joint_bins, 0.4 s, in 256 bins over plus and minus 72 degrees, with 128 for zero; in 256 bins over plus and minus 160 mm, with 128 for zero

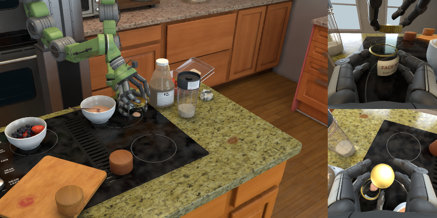R joints -8 12 43 60 159 88 -123, 722 -82 114, 64 18 -75, 28 -96 0, 48, tips 18 -32 146, 18 32 146, -18 36 147, -18 -36 147. L joints -31 1 15 69 90 21 -9, 660 -56 29, 97 -22 -11, -22 -98 0, 60, tips 19 40 146, 18 -36 147, -18 -39 146, -18 41 146. Torso joints 769. Camera 1649 -797 779, -63 57 -52, 66 75 3

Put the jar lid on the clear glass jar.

124 119 132 135 124 131 131 98 128 128 128 128 128 128 128 125 127 128 131 127 128 128 128 128 128 128 128 92 128 128 128 128 128 128 128 128 128 128 128 128 128
